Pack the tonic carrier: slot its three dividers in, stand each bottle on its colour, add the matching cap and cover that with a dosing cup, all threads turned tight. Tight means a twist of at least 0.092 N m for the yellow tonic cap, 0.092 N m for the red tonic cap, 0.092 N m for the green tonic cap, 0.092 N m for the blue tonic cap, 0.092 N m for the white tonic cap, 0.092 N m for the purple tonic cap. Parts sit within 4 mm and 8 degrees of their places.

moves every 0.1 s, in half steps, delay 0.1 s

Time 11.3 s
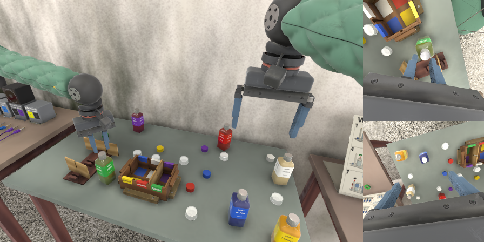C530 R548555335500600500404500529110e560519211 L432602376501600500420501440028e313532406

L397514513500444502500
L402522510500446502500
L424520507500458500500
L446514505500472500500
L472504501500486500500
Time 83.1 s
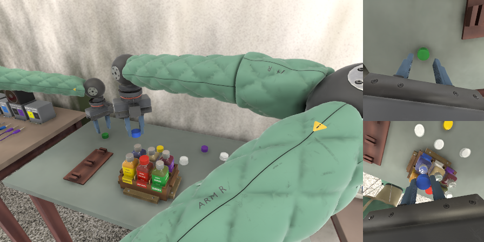C530 R465590382500600500591500541031e557523297 L408627443500600500438500421046e289550407

R498522500
R498546504
R497550504
R496542502
R498532500e504524520
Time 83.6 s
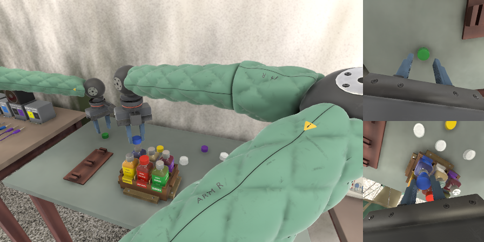C530 R464599383500600500591500540031e557525299 L408627443500600500438500421046e289550407

R500524498
R500512498
hold
hold
hold
R498502498 L500520498
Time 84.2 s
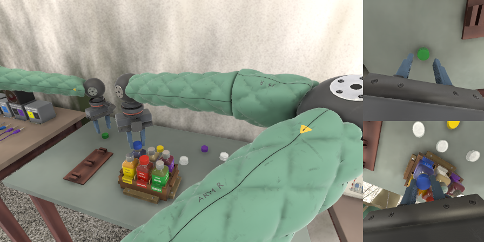C530 R464604383500600500591500540031e558527301 L408627443500600500438500421046e289550407

R498506498500506500500 L500542498
R500506500500542500500 L498544498
R500500500500582500500e489482505 L498532498
R498498498502602500500 L498516498
R498498496502606500500e484474504 L500502498500500500479
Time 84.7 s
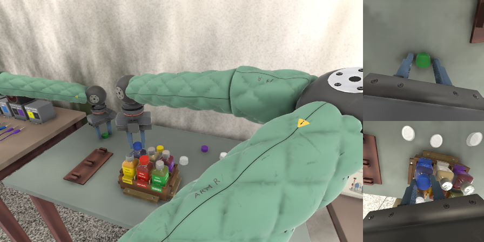C530 R464605383500600500600500501031e557525301 L408636443500600500438500421046e289555408

R500498498500604500500
R500498498500604500500
R498498498500604500500e478470505
R498498498500604500500
R498498498500606500500
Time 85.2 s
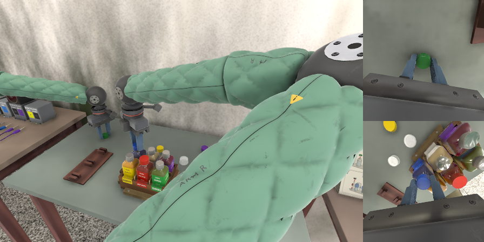C530 R464605383500600500557500418031e552515299 L408636443500600500438500421031e289555408

R498498498502604500500e472466503
R498498498502606500500
R500498498500604500500 L498494498
R500498498500604500500 L500476498500494500500
R500498498500604500500 L500460498500488500500
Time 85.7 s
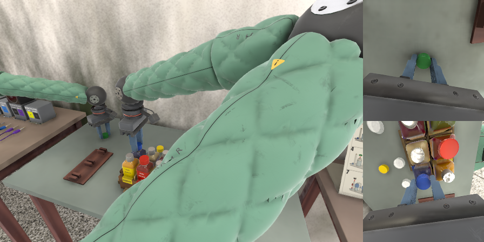C530 R464605383500600500463500407031e545504296 L408636443500600500439499421031e289555408

R500498498500604500500 L502460496500478500500e510482499
R500498498500606500500e457462509 L502470496500468500500
R500498498500604498500e473480511 L503480496500464500500
R500498500500604500500e490498515 L503482496500462500500
R500498500500604500500e500506514 L503482496502464500500
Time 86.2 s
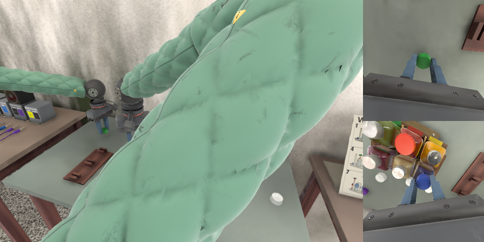C530 R464605383500600500403500477031e535493294 L409628442500600499461500408031e290550407

R500498498502606500500e500508516 L503482494502462500500
R500498498502604500500e502508514 L503484494500462500500
R500498498500604500500e500508514 L503482496500464500500
R500496498500604500500e500508514 L503482496500464500500
R500496498500604500500e500508514 L501482494500462500500
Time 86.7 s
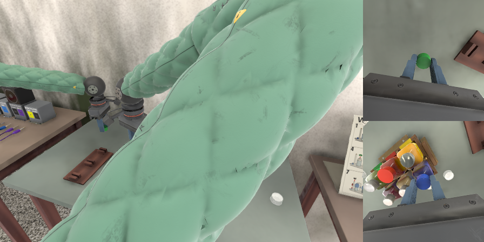C530 R464605383500600500427500568031e535492294 L410624441500600500495500400031e290546406

R500498498500606500500e500506516 L501482494500462500500
R498498498500604500500e500508516 L502484496500464500500
R498496498502604500500e500508514 L503482496500464500500
R500496498502598500510e500508514 L503482494500464500500
R500496498500562500506 L503482494500464500500
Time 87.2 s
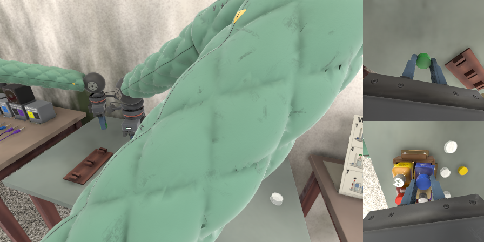C530 R464605383500600500515500599031e535492295 L411620440500600500529500404031e291542405

Re500508516 L503482496500462500500
L503484496500462500500
L503482494500462500500
R500498498 L503482494500462500500
R500498498500492500500 L501482494500462500500
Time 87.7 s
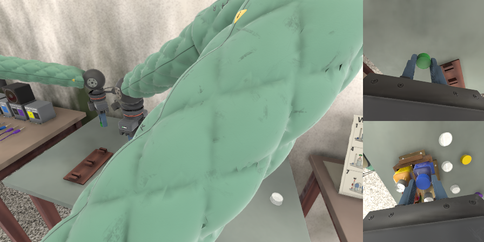C530 R464605383500600500533500594037e535492295 L412616439500600500561500421031e292538404

R500498498500456500500 L502484496500464500500
R500498498500416500500 L503484496502464500500e516486498
R500498498500398500500 L503484496500462500500e518484498
R500498498500394500500 L503482494500462500500
R500496498500392500500 L501480494500462500500
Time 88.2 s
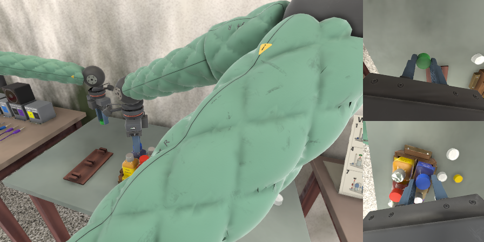C530 R464605383500600500473500596037e541500296 L413612439500600500584500446031e293533402

R498498496500392500500e537558520 L501482494500464500500
R498498498500394500500 L502482496500464500500
R500498498500394500500 L503482496500462500500
R500498498500392500500e527550521 L503482494500462500500
R498498498500392500500 L501484494500464500500
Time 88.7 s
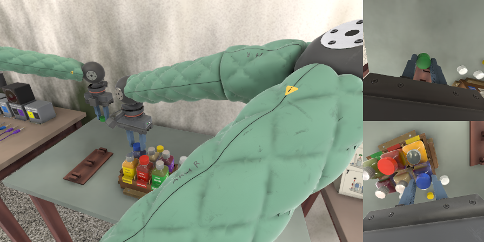C530 R464605383500600500404500529037e550512298 L414608438500600500598500479031e294529400

R498498498500394500500e521546520 L501484494500464500500
R498498498500400500489 L502482496500462500500
R500498498500436500500 L502482496500462500500
R500496498500476500500 L501482494500462500500e520484498
L501482494500464500500
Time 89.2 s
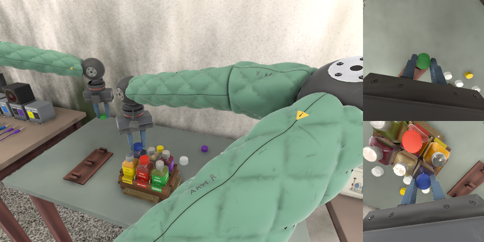C530 R465606383500600500411500454031e555521300 L414604437500600500599500513031e296524399

L501480494500464500500
L502484496500464500500
L502484496500462500500
L503484496500462500500
R498496498 L501482494500462500500
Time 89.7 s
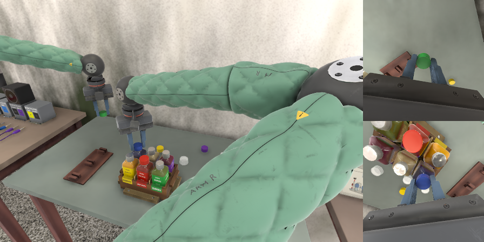C530 R465606383500600500411500454031e555522300 L415600436500600500588500547031e298518396

L501482494500464500500
L502484496500466500500e520484496
L500490498500478500500e518490498
L498494498e513502505
Le509510509
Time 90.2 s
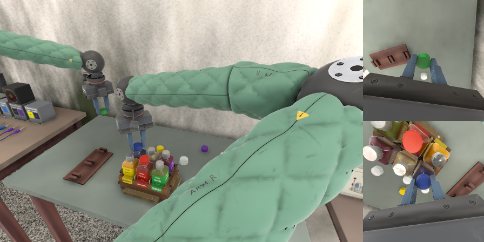C530 R465605383500600500411500454031e555522300 L416597435500600500573500569031e300513393

hold
hold
R498496498500544500500e491494509
R498496498500588500500
R498496498500604500500e478470505
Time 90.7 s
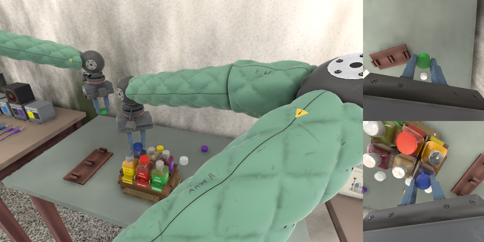C530 R465606383500600500403500475031e555521300 L416597435500600500573500568031e299513393

R498496498500608500500
R498498498500608500500e474468505
R498496500500606500500
R498496498500600500500e493496511
R498496498502588500500e501510512
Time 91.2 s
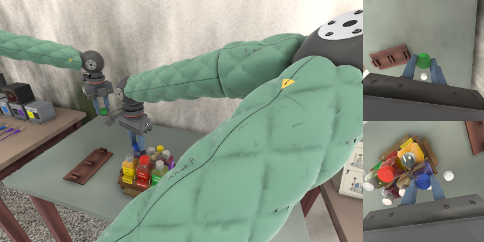C530 R464605383500600499425500567031e549510298 L416597435500600500573500568031e299513393

R500500498502568500500
R498496500500552500500e489492509
R498496500500544500500e497504512
R498496500502542500500e512524513
R498496500502542500500e509520511
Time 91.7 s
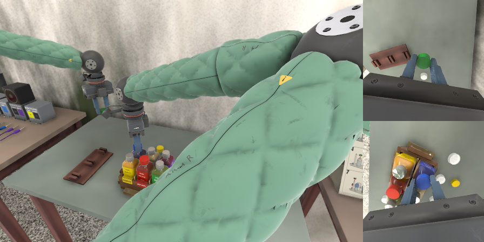C530 R464606383500600499472501596031e548509298 L416597435500600500573500568031e299513393

R498498500502542500500
R498496500502532500500
R498498498500492500500
hold
hold
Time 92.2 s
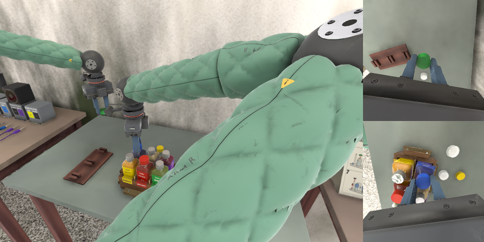C530 R465606383500600499488501599031e548510298 L416597435500600500573500568031e299513393

hold
hold
R498498498500500500510
R498498498500500500507
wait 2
R498492498500500500508
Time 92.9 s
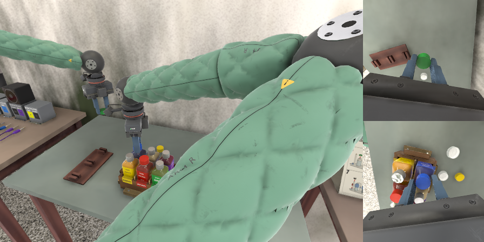C530 R464606383500600499487501599038e548510298 L416597435500600500573500568031e299513393

R498472498
R502452500500496502500e503502496
R515438508502478502500e513510488
R532442516502458500500e519522492
R554472528500434500500e529544503
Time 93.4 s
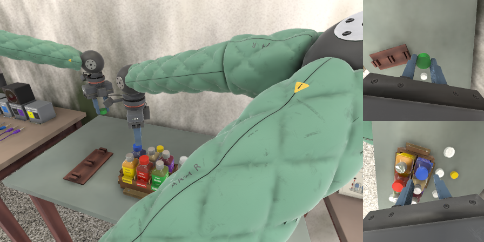C530 R467596384500600500476500597046e550510295 L416597435500600500573500568031e299513393

R569510536500416500500e536562512
R578534541500408500500e538574517
R578542543500404498500e534572518 L502498496
R578542541500404498500e530568516 L514496480
R575540539502404500500e526564515 L528492464500498500500
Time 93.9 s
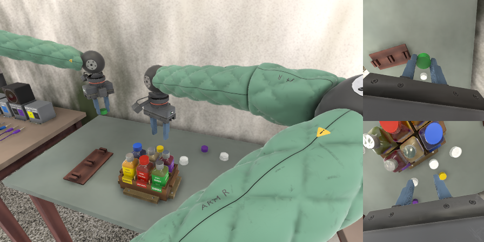C530 R486601395500600499414500551046e559524294 L417598435500600500573500568031e299513393

R573540537502406500500e520556516 L546490446500496500500
R573542539500406500500e516554518 L560490430500496500500
R573540539500406500500e513552521 L567490425500496500500
R573540539502406500500e511550521 L567490425500496500500
R571540540502408498500e509546521 L567490423500496498500
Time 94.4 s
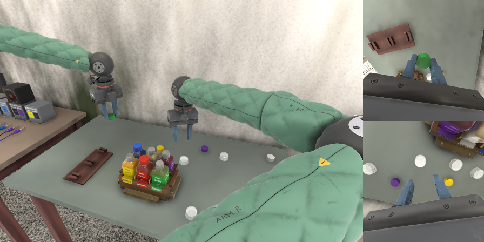C530 R507613406499600499406499467046e566539295 L432596419499600500571501571031e311508392

R571540540502408498500e505542524 L569488421500496498500
R569536538502410500500e495516525 L567488423500496498500
R567536538502412500500e493514527 L567490423500496500500
R556528531502424498500e489506529 L567490423500496500500
R545524525502442500500e484490530 L571490421498494500500
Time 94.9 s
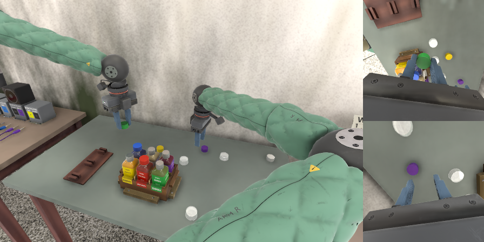C530 R526624417499600499461499408046e567546298 L451594398500600500568500574031e328501389

R526510515502464500500e483482524 L573488419498494498500
L571488421500496498500
R498496498 L571488419500496498500
R498496498500500498500 L571488419500496500500
L569490423500496500500
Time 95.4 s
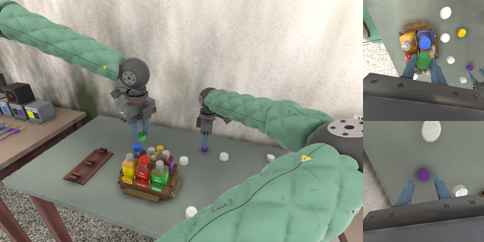C530 R531627419500600500482500402046e565543300 L471591377500600500564500577031e349496383

L567490425500496498500
L555492437500496498500
L539492453
L521494473500498500500
L507496491
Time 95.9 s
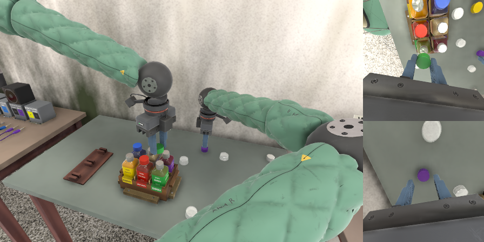C530 R531627419500600500482500402046e565543301 L487590361500600500562500578031e367493375

hold
L496496498
hold
hold
L498498498
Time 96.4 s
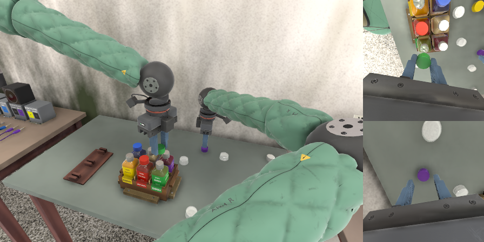C530 R531627420500600500482500402046e565543301 L487590360500600500562500579031e368493375

R498496496
hold
R498494498
hold
hold
L494522501
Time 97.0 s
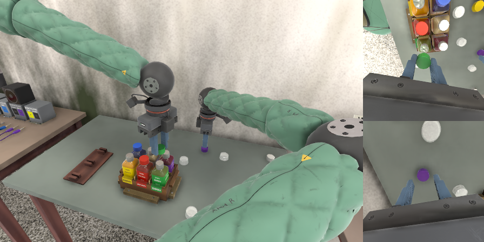C530 R531627419500600500482500402046e565543300 L487590360500600500562501579031e368493375

L492546503
L493550505
L494542503
L496532500
L496522498
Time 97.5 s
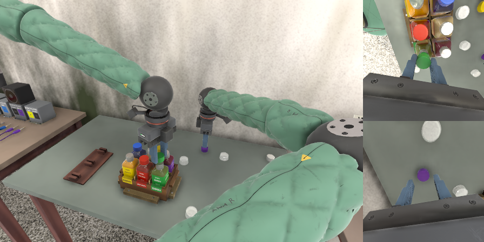C530 R531627419500600500482500402046e565543300 L486600361500600500562501579031e370496377

L496510498
hold
hold
hold
R498520500e492502519 L498502498
R498542500e487496526 L498506498500508498500
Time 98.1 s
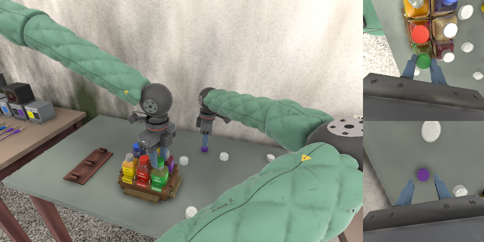C530 R531627419500600500482500402046e565543300 L486604361500600500562500579031e371497378

R498542500e483486526 L498504500500544498500
R498528498e481482525 L498500500500578500500
R498512498e488492518 L498498500500572500500
Re495504513 L498498496500550500500
L498498496500536500500
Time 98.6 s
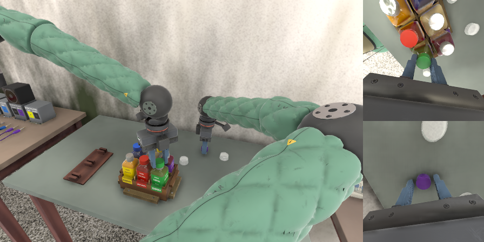C530 R531636420500600500482500402046e561538304 L486605362500600500589500546031e370504385

L498496496500534500500
L498496498500534500500
R496498500500500500479 L498496498500540500500
L498496498500564500500
R498496498 L498498498500590500500
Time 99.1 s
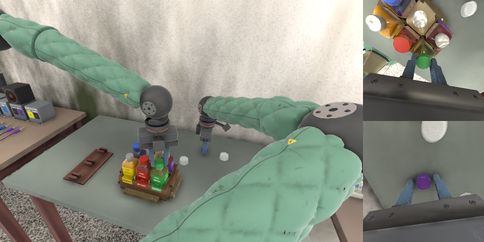C530 R531636419500600500482500402046e561538304 L486605361500600500599500512031e369510389

L498498498498602498500
L496498498498606500500
L496498498500606500500e504562532
L498496496500604500500
L498496496500606500500
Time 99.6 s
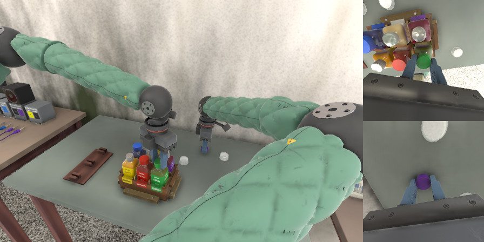C530 R531636420500600500482500402031e561538304 L486605362500600500570500428031e368524398

R498492498 L498496498500608500500
R498476498500496500500 L498498498500606500500e507556523
R498460498500490500500 L498498498500604500500
R496458497500478500500 L498496496500606500500
R496466497500470500500 L496496498500606500500e508552517
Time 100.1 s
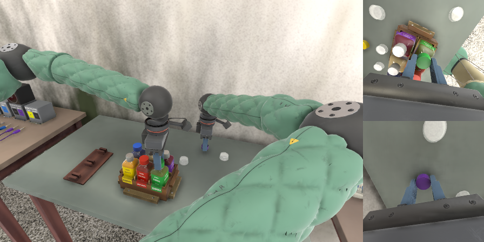C530 R531632419500600500485500401031e562537302 L486605361500600500478500402031e368537404

R496468497500466500500 L498496498498606500500
R495470495500464500500 L498498498498606500500
R495470495500464500500 L498498498500606500500e509546511
R496470497500464500500 L498496498500606500500
R496470497500464500500 L498496498500606500500
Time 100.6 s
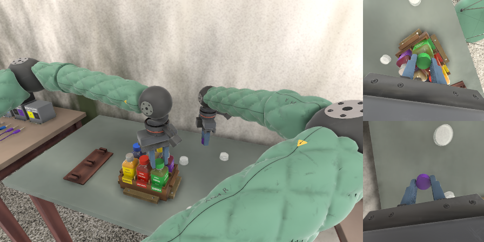C530 R531624419500600500517500401031e562536300 L486605361500600500406500465031e369548408

R496472497500464500500 L498496498500606500500
R495472495500464500500 L498496498500606500500e509538507
R495470495500464500500 L498498496500608500500
R496470497500464500500 L498496496500608500500
R496470497500464500500 L498496498500608500500
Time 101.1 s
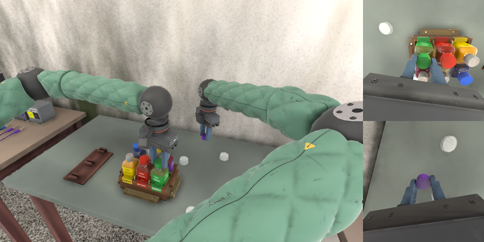C530 R530617418500600500549500413031e563535298 L486605361500600500419500559031e370556410

R496470497500466500500 L498498498498604500500e510534503
R495470495502464500500 L498496498500600500510
R495470495502464500500 L498496496500564500506
R495470495500464500500
R494470497500464500500
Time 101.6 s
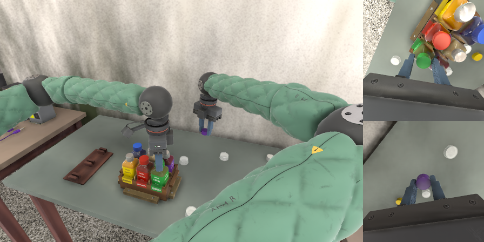C530 R530610417500600500575500434031e563535296 L486605361500600500492500600041e371563410

R494472497500464500500 L496498500500500500500
R496472497500464500500
R496470497500464500500 L498496498500492500500
R496470497500466500500 L498496498500458500500
R495470495500464498500e501510510 L498496498500420500500
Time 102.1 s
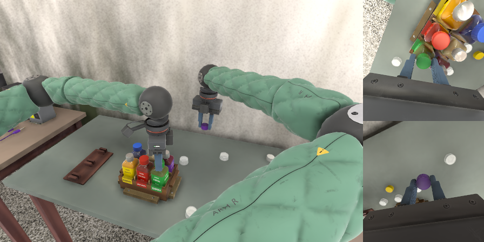C530 R529603417499600500593501462031e564534295 L486605361500600500491500600037e371563410

R496472497500464498500 L498496498500400500500
R496474497500466500500 L498498498500396500500
R496482497500480500500 L498498500500400500500e498480496
L498496500500396500500
L498496498500396500500
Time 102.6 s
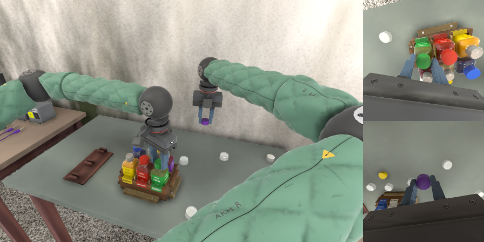C530 R528598416500600500600500491031e564534294 L486605361500600500420500559037e370557410

R498496500500500500500 L498496498500396500500
L498498498500398500500
L498496498500398500500e501472492
L498496498500398500500
L498496498502404500500
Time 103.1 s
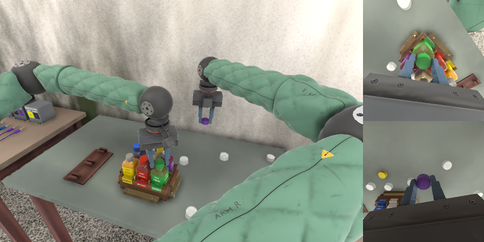C530 R528597416500600500600500491031e564534295 L486605361500600499405499468037e369548408

L496496498500440500500
L496496498500478500500
L498498500
L498498498500500500489
hold
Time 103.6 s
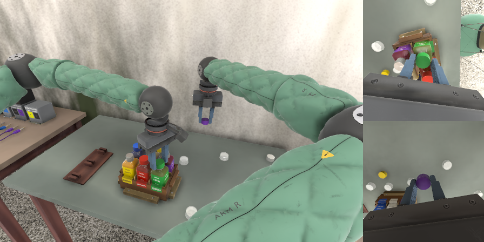C530 R528597416500600500600500491031e564534295 L486605361500600500430499429037e368544406

L498496498
hold
hold
hold
L498496498502540498500
L498496498500580498500
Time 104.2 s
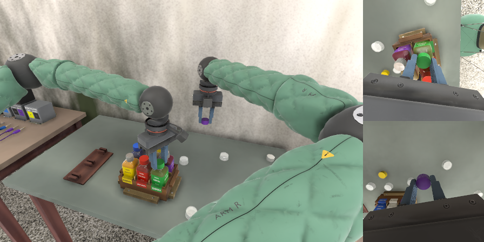C530 R528597416500600500600500491031e564534295 L486605361500600500427499431031e369544406

L498498498500596500500e509540509
L498498498500598500500
L498496498500596498500
L498496498500596498500
L498498498500594500500
